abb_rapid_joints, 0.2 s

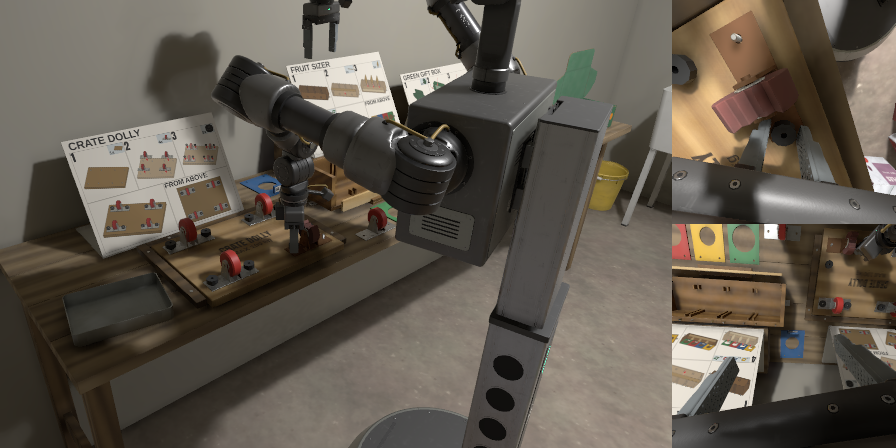R joints 140 7 -145 61 -85 63 121, 582 -257 461, 0 0 -100, 0 100 0, 110. L joints 103 -2 -129 102 -49 5 -133, 459 44 44, 0 0 -100, -58 81 0, 31. Torso joints 747. Base. Camera -216 1004 751, 44 -76 -48, -85 -52 4
T_ROB_R: MoveAbsJ [140.1,7.0,-144.5,61.1,-84.8,63.2,121.1], vmax, fine, tool0;
T_ROB_R: g_MoveTo 110.0;
T_ROB_L: MoveAbsJ [102.9,-1.6,-128.9,102.2,-49.4,5.1,-133.4], vmax, fine, tool0;
T_ROB_L: g_MoveTo 30.9;
Set_torso [747.0];
Set_base [0.0,0.0,0.0];

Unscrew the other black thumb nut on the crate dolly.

T_ROB_R: MoveAbsJ [140.1,7.1,-144.4,61.2,-84.8,63.2,121.2], vmax, fine, tool0;
T_ROB_L: MoveAbsJ [103.6,-2.1,-130.1,102.5,-48.1,5.2,-148.2], vmax, fine, tool0;
T_ROB_L: g_MoveTo 19.9;
Set_base [-0.1,0.0,0.0];
